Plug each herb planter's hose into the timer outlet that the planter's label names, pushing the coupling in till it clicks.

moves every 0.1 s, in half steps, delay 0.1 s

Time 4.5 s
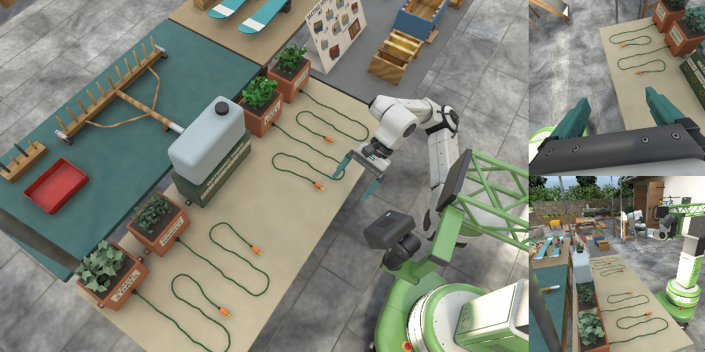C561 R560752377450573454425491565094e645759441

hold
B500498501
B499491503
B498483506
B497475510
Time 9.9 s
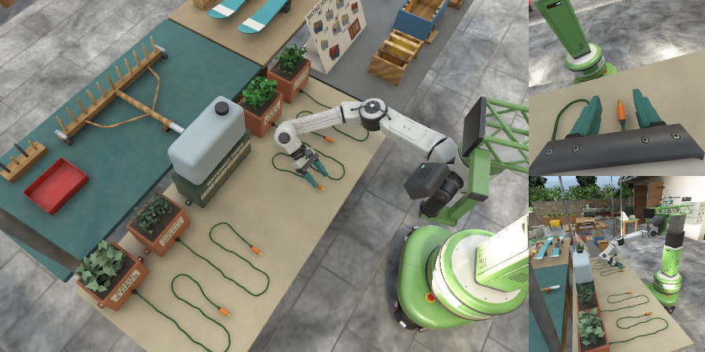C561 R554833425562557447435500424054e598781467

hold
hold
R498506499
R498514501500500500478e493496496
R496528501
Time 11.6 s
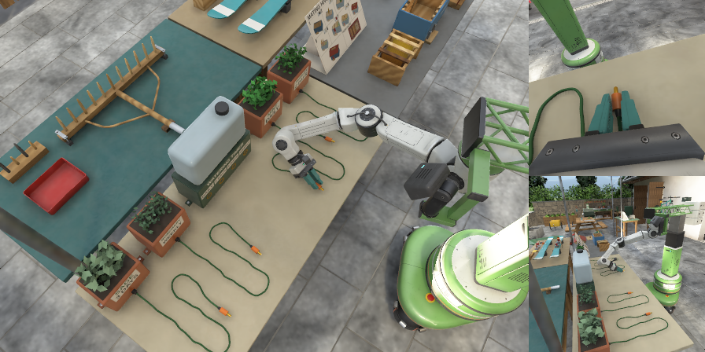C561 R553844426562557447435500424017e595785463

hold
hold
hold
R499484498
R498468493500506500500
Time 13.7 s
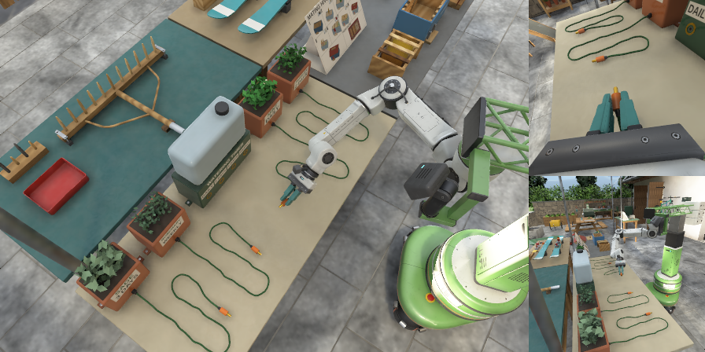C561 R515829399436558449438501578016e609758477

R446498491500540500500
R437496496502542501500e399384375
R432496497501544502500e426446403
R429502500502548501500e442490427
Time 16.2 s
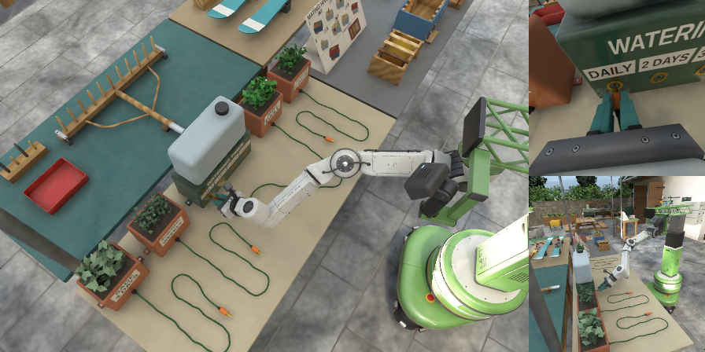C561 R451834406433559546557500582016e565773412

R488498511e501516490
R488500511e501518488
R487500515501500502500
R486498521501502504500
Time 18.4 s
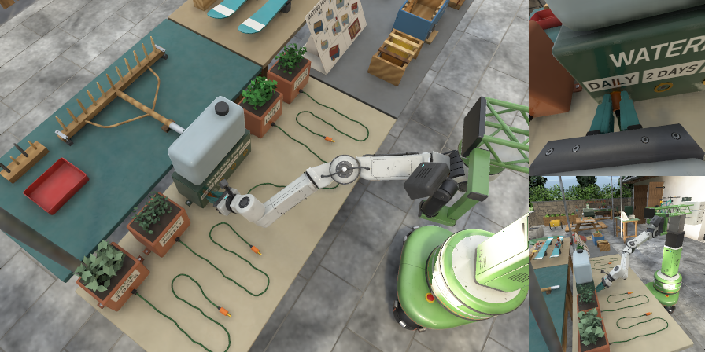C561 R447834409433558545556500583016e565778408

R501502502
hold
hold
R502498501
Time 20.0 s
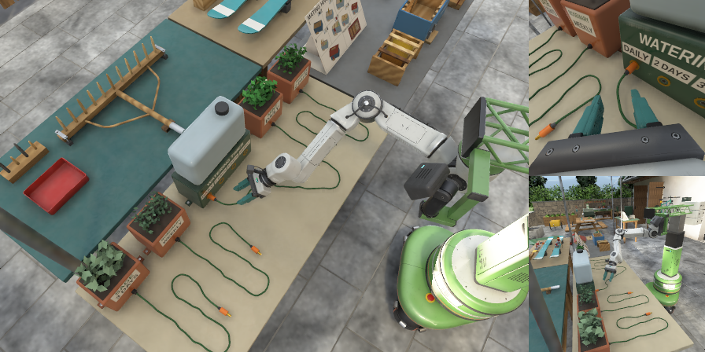C561 R479824405429563470461499592048e591751463

R628492541501424496500
R632492547501426496500e551434525
R635494552501428496500e553472534
R636500556504430495500e557502541
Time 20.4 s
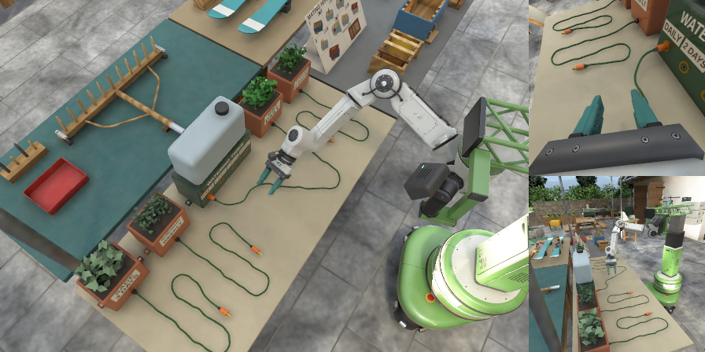C561 R502822412451565442423499564048e600739468

R635502560504434495500e560520545
R633504564503436497500e562534545
R633504566502436499500e559544542
R632504568504434499500e558548538
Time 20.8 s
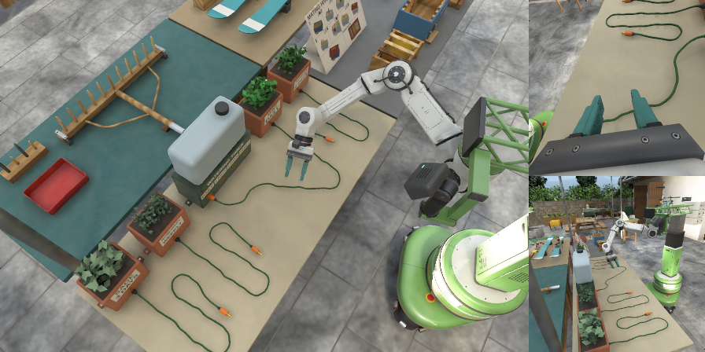C561 R530822425483567428402499522048e613741477

R631506572504434499500e548538529
R630508575504434499500
R630510575504432499500e532502511
R630512577504430499500e530506511
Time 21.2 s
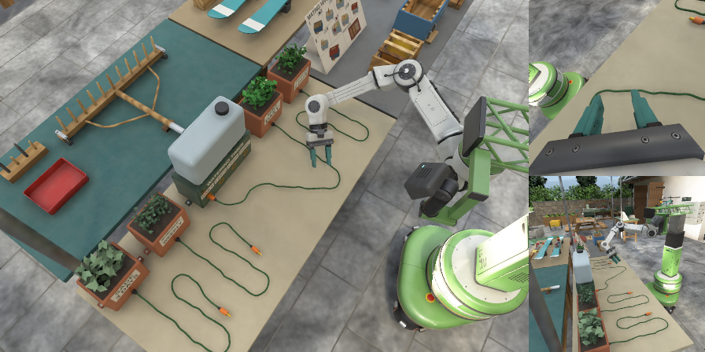C561 R561824441521570432405499470048e626748484

R621512577504428499500e528508510
R612512574504428501500e526508510
R596516565504434501500
R579518556502446501500
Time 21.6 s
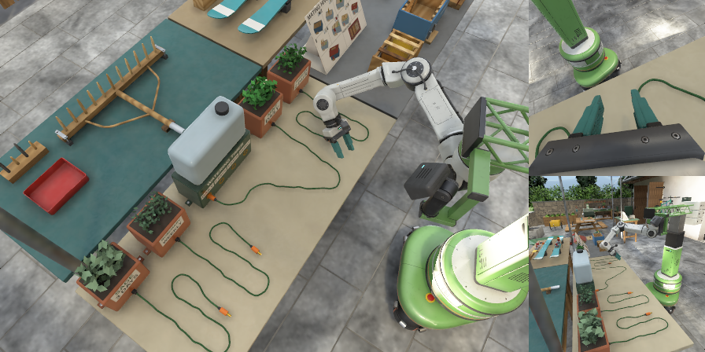C561 R586826456549572452431499428048e633749486

R557516540502462501500
R534516525500478500500
R516510511501488498500
R505506504
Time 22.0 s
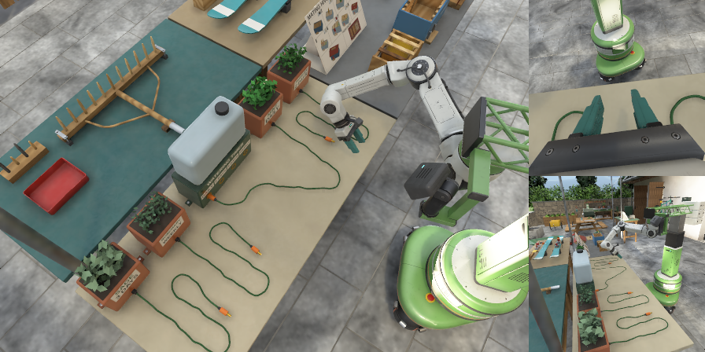C561 R596830463558573465449499414048e635748487

hold
hold
hold
B503499500
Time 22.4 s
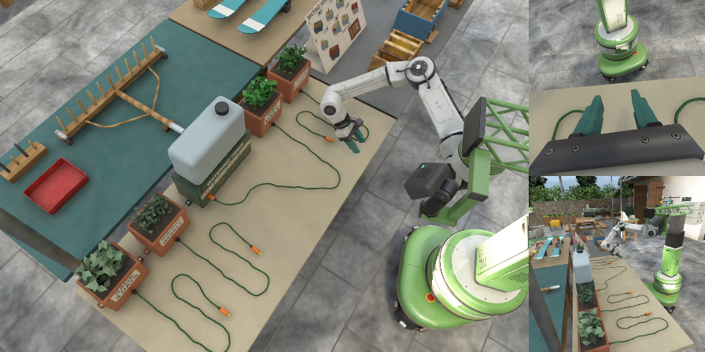C561 R596830464560573467451500413048e634749487

B509497500
B518495500
B525493500
B530491500
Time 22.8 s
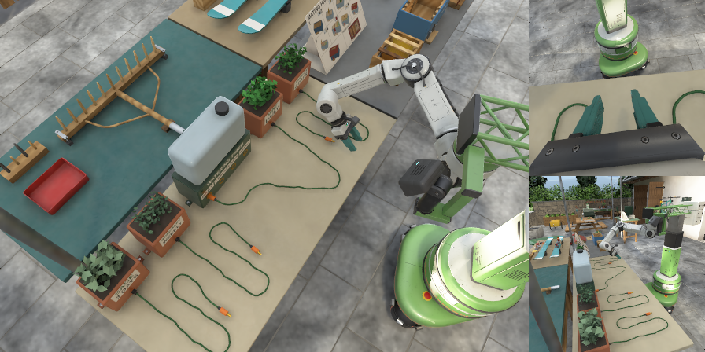C561 R590830468560573467451500413048e628749491

B533490500
B534489501
B532490501
B528492500
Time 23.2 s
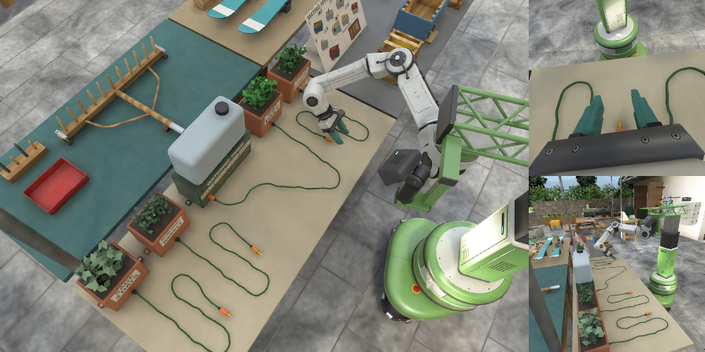C561 R579830475560573467452500413048e618749497

B522494500
B515495500
hold
hold
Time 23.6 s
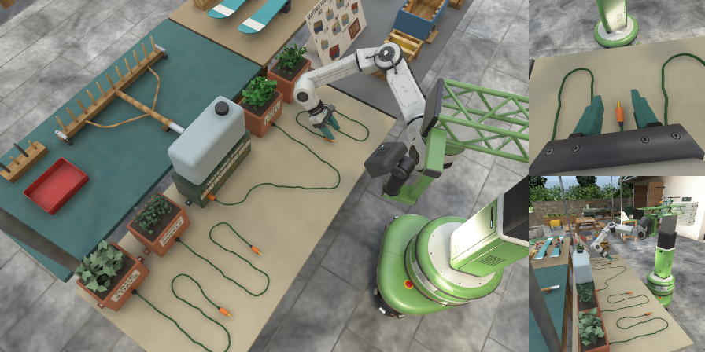C561 R571831481560573467451500413048e609749503

hold
hold
R497508503
R493518504500500500484
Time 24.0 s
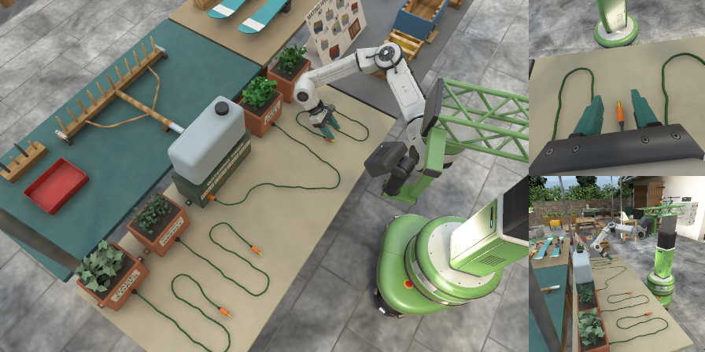C561 R572831480560573467451500413048e610749503

R488534507
R486546511
R489550509e491546502
R493544504
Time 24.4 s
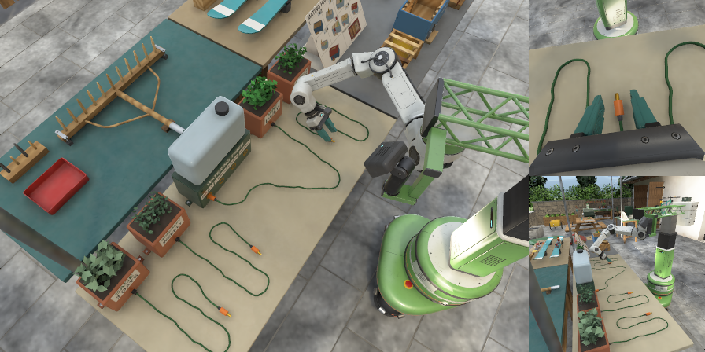C561 R569840482560573466451500413037e606757503

R498530501e499536502
R498518501
R499506502
R500500500
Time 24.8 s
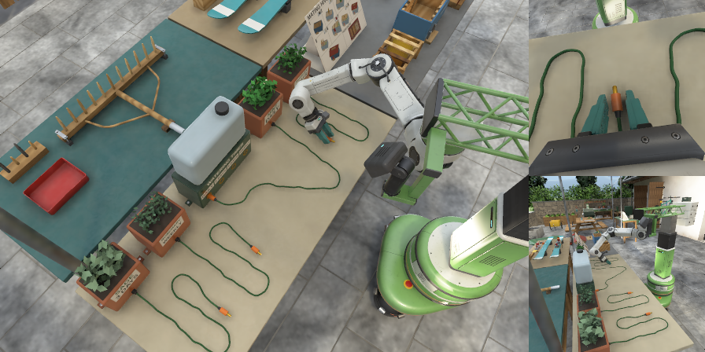C561 R568844483560573467451500413032e606762503

R502500499500502500468
R500500500
R500500500
hold
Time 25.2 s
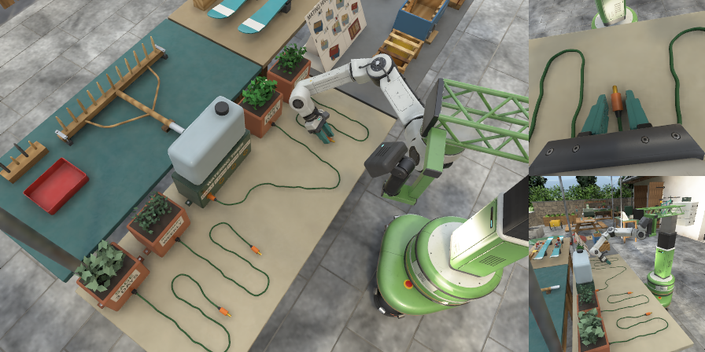C561 R568845483560573466451500413032e606762503

hold
hold
hold
hold
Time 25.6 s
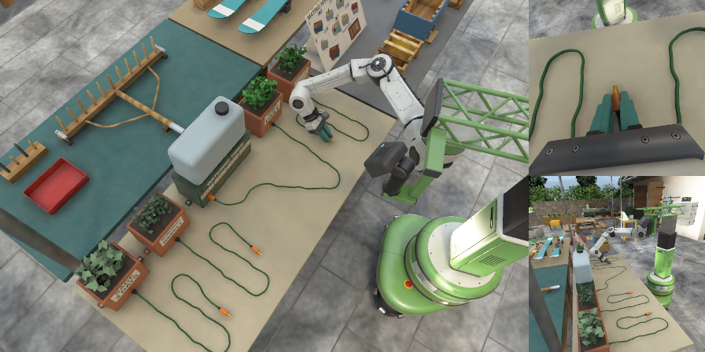C561 R568845483560573466451500413016e606762503

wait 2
R499486498
R496470491500504500500
R490458470500522500500
R481456451500544500500
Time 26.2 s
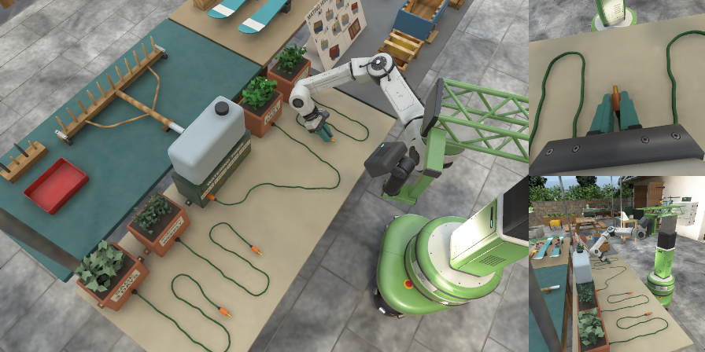C561 R568842482559573466450500414016e607760503

R474462440500560500500
R468470437500568500500
R463476433498572499500e554500509
R458480429498574501500e556498508
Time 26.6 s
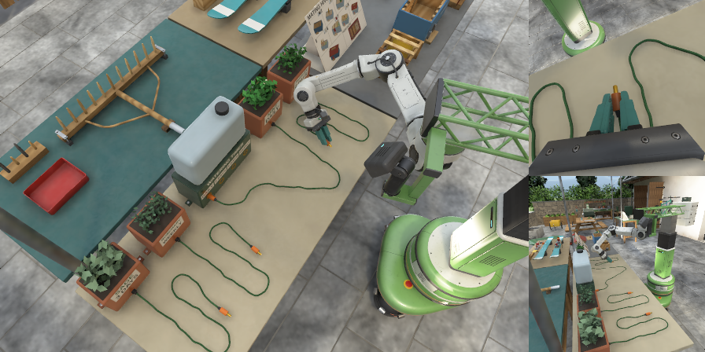C561 R562833468538573443417501445016e618759506

R450482427499574502500
R446484428500574500500
R440488426500574500500
R434490425499574502500
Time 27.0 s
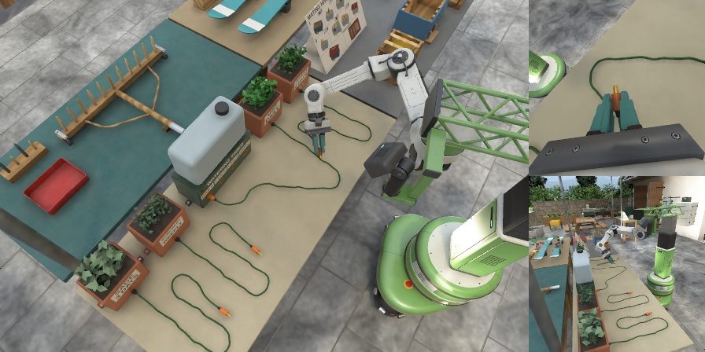C561 R553830455509573432401501488016e625759507

R428494427499572502500
R425496430499572502500e476466497
R420498431499574502500e439436488
R417500434500574500500
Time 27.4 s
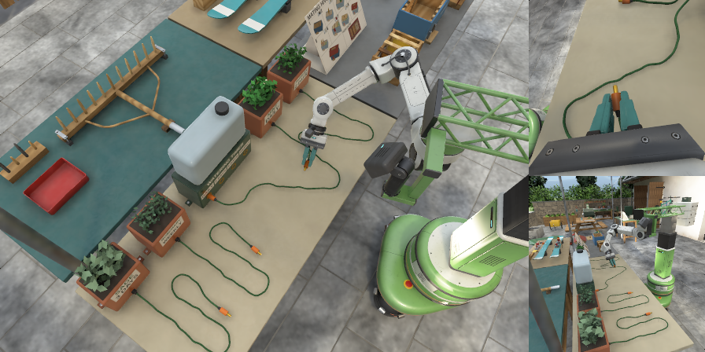C561 R536829438469573439411501546016e621751506

R417502441500568500500
R419500447499562502500
R416498453501564502500e334384383
R408500459501568502500e348422377
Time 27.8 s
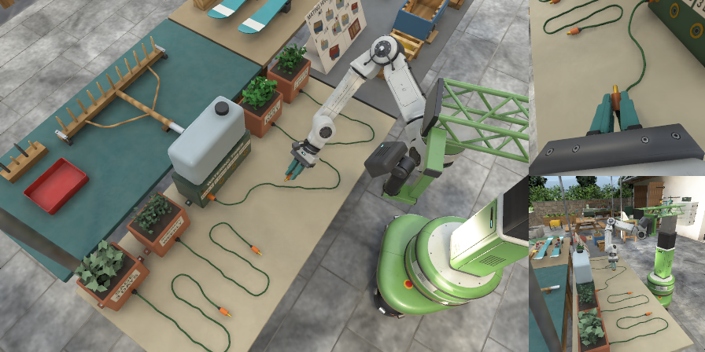C561 R519829425445572459442502582016e590727490

R400506471504572501500e369464385
R397508474504572501500e388500399
R400510479504572501500e402526413
R400510486504574501500e414548425
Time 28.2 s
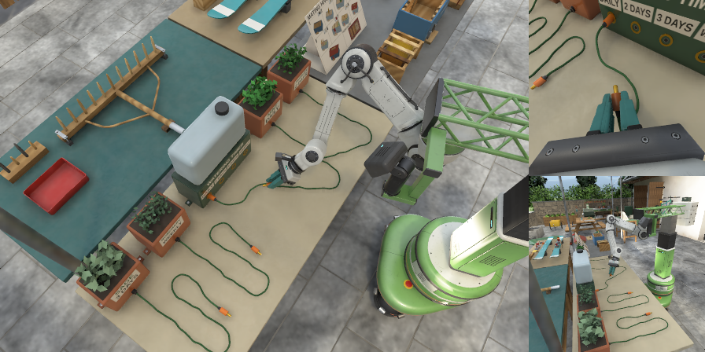C561 R500830419432573487484502599016e571724473

R402510492502574499500e425566436
R407512498502570499500e435584446
R415510505502560501500e448592458
R424512509502546501500e460588465
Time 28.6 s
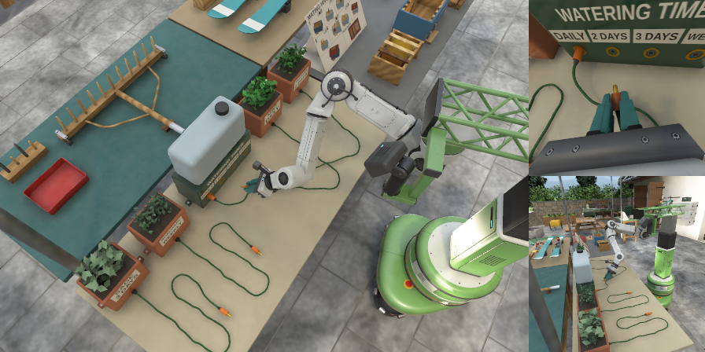C561 R477833418437573527540501592016e552741458

R440508514502528501500e474560474
R459506513502512501500e489536488
R476502510e496524499
R491502504500500500500
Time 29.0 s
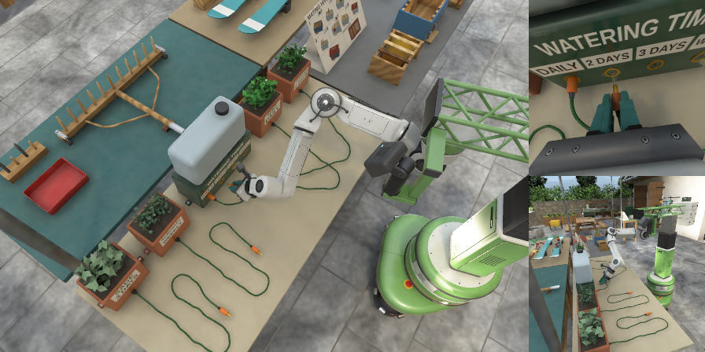C561 R467834420443573538556500583016e549750455

hold
hold
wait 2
R498498501
R495498503
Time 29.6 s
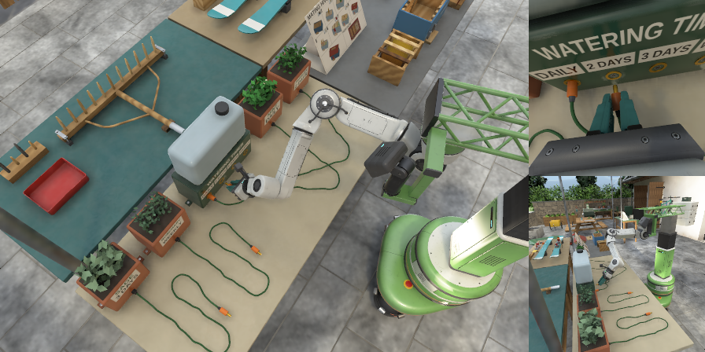C561 R466835420443573538556500583016e549751455

R492500506499500498500
R490500507497500495500
R489498509
R487498509499500498500
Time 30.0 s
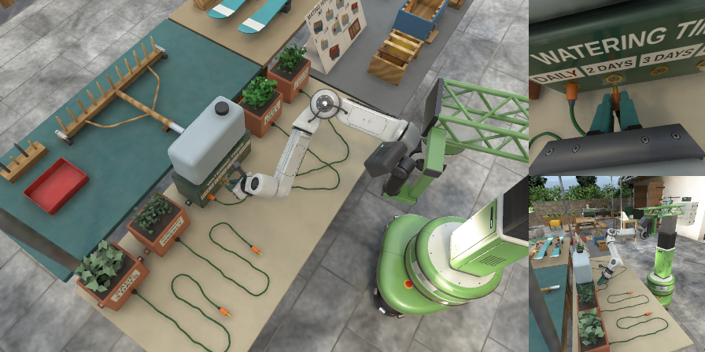C561 R464835421444574537556500583016e549751455

R487500509
R487500509
R486500511
R486498511
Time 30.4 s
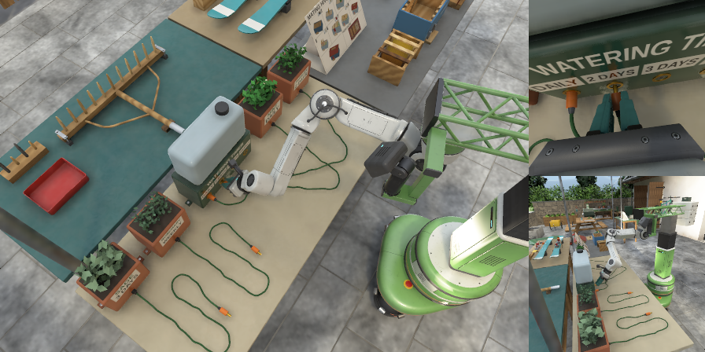C561 R461835423445575537556500583016e549752455

R488498513501502502500
R485496516503502505500
R486496521503504505500
R483494524505504506500
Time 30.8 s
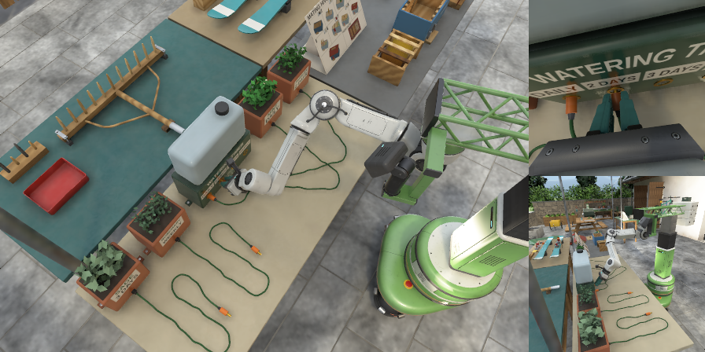C561 R459835425445575537556500583016e549753455

R477494529
R474492532506504508500
R472492533
R477494531
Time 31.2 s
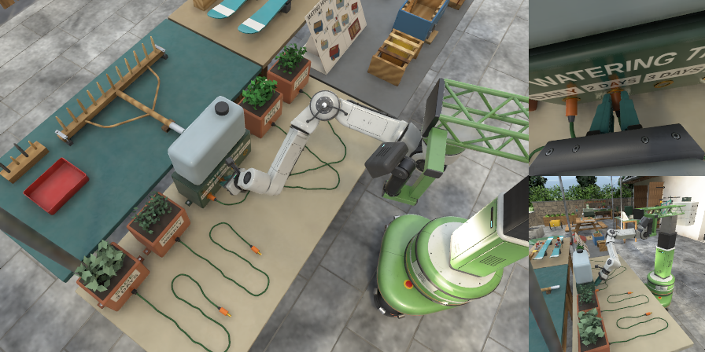C561 R458834425445575537556500583016e549753454

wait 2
R483496522505502506500
R490496514503502503500
R498498506501500502500
R504500499500500500500
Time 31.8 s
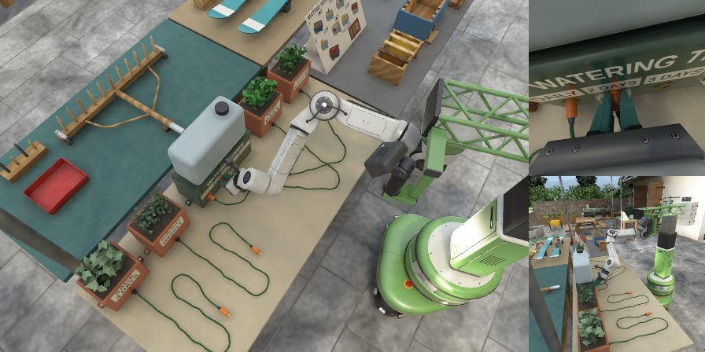C561 R458834425445575537556500583016e549753455

R504500499
Re499490496
hold
hold
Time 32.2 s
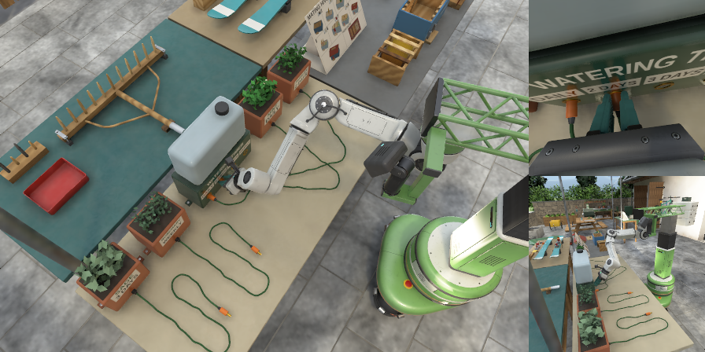C561 R458834425445575537556500583016e548753455

R504500501501500498532
R502500501
R502500501
R500500500
R499500502500500500500
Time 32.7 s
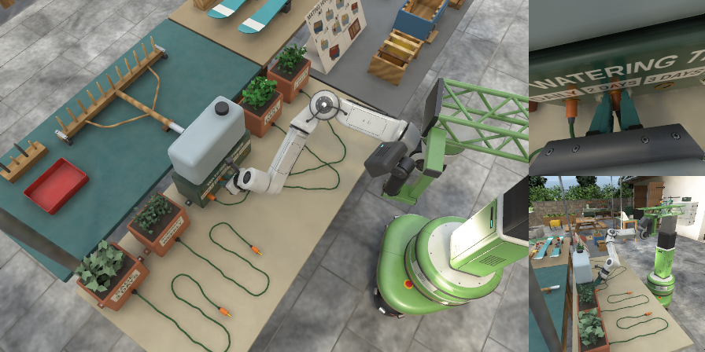C561 R458835425445575537556500583026e548752454

R501498498
R510490495
R520482487500496500500
R530474482501478502500
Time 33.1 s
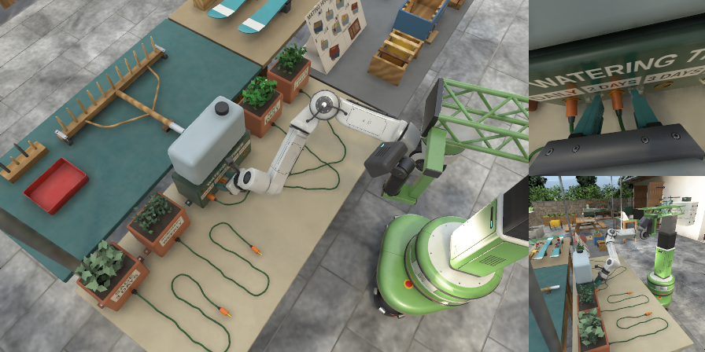C561 R459833424445575537555500583048e549751455

R537470480501458502500
R543472481501442502500
R544476484501432502500
R550480487499428504500
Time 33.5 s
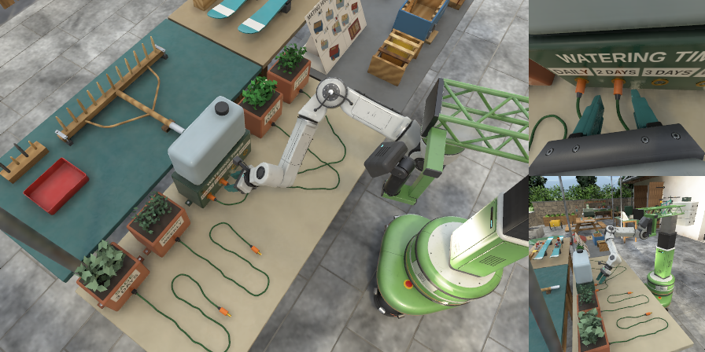C561 R466828421436574522532500595048e555745464

R555482491499426504500
R561486499499426504500
R567486505499426504500
R576488512497428503500
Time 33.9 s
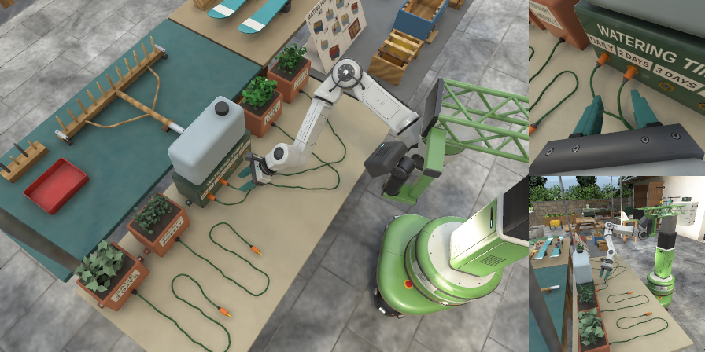C561 R478825419432572486480500598048e570741480

R582490518497428503500
R588492526497426503500
R595494532495426503500
R601496538495426503500
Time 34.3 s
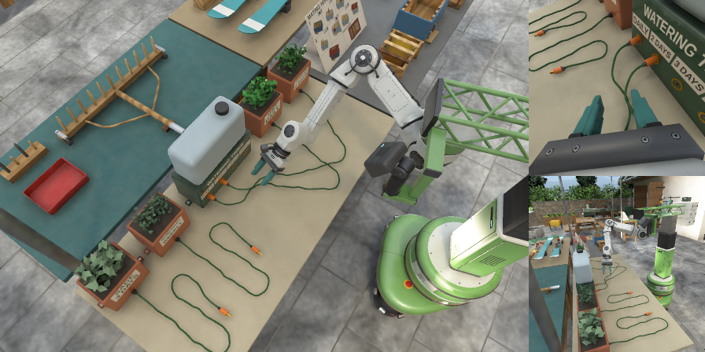C561 R495822422446570453433500575048e586736491

R604498543495426503500e545500524
R606500550496426501500e542522527
R609504555496426499500e538540528
R608508558496426499500e532552526
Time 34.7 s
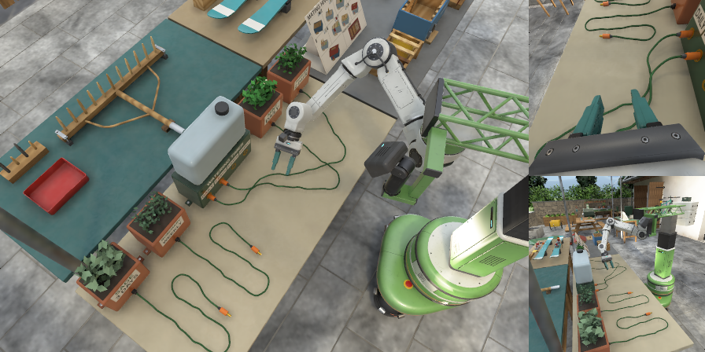C561 R516822431477567430405499531048e596736496

R607510560496426499500e523556521
R603512561494426498500e514558517
R599512562495426496500e502548509
R588514561497428497500
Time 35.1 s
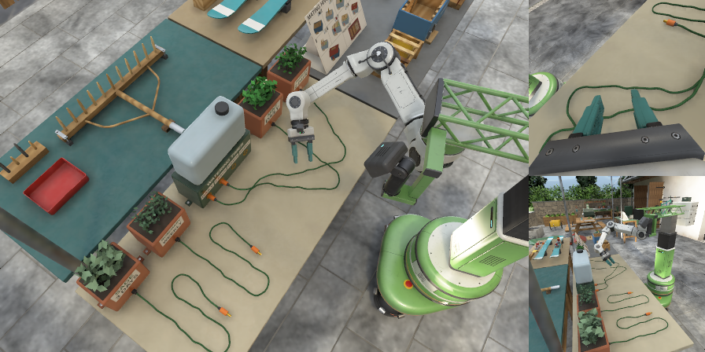C561 R539824443516565426402499478048e602747501

R577516556497432497500e482528497
R565518548497440497500e482528497
R551518540499452498500
R534518527501468498500
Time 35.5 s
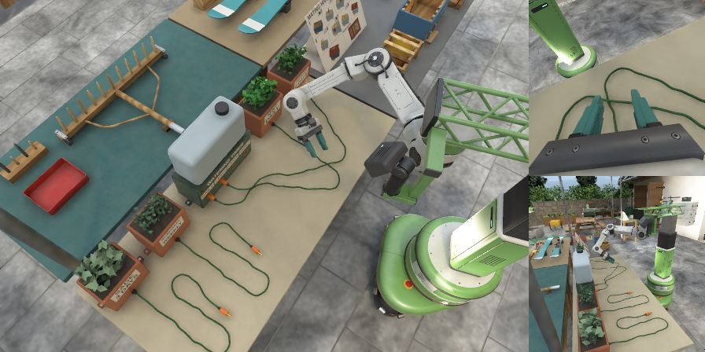C561 R556827455550563440423499436048e600753501

R520516516501482498500
R508510507501492498500
R501504502500496500500
R500500500
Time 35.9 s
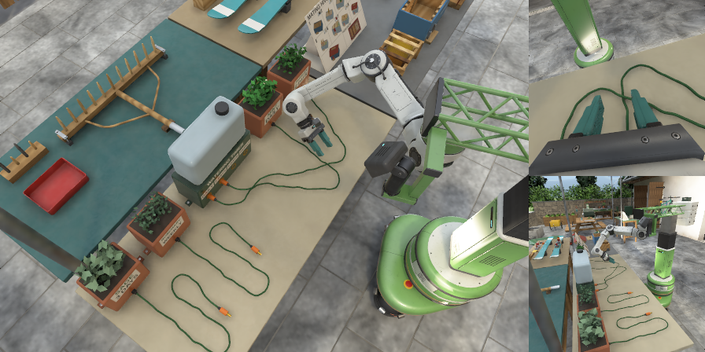C561 R561830459559562449435500424048e598754500

hold
hold
hold
B500502500
B502507500
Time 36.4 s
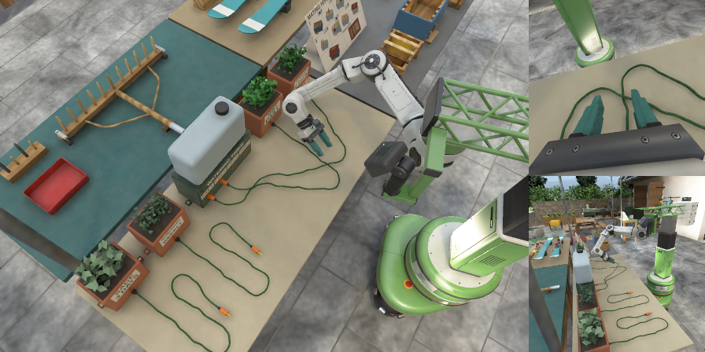C561 R561830459559562449435500424048e598754500

B505516500
B508524500
B510532500
B511539500
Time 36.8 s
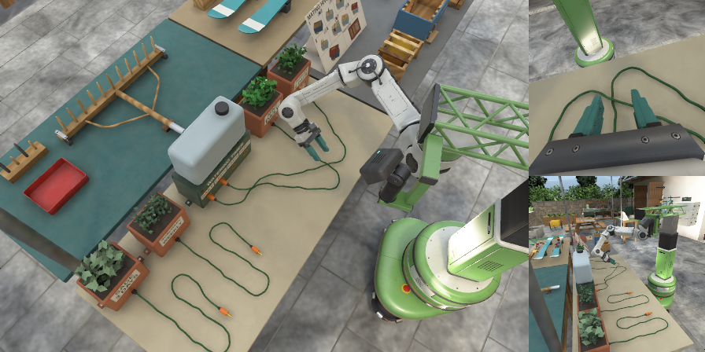C561 R556830452559562449435500424048e595754495

B513545499
B516551499
B518556500
B518560500
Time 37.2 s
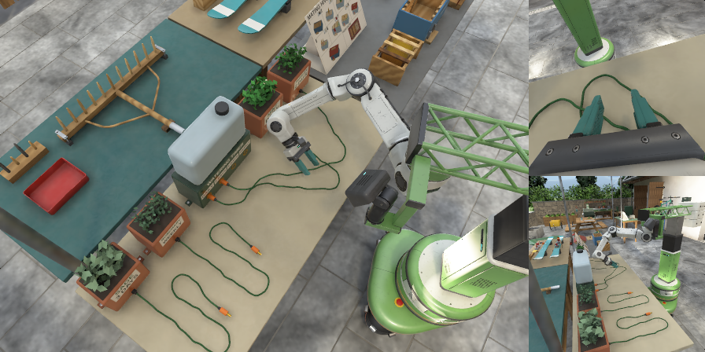C561 R542830431559562449435500424048e579754473

B519563499
B520565499
B520566500
B520566500
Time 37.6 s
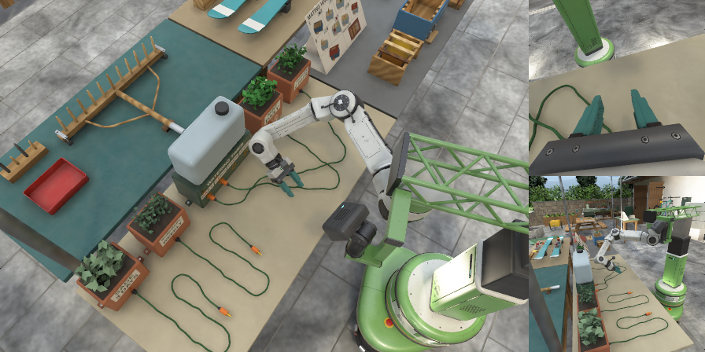C561 R527830410559562449435500424048e567754455

B519565500
B519563500
B518559500
B517555499
